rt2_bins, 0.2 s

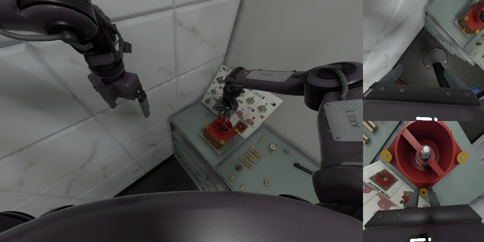R 583 -270 129, 0 0 -100, 7 100 0, 24. L 394 148 440, 0 0 -100, -34 -94 0, 110. Base. Camera 129 -4 740, 57 -2 -82, -4 -100 0

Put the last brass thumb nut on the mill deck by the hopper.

0 128 129 122 128 128 124 255 128 128 128 128 128 128 0 128 128 128
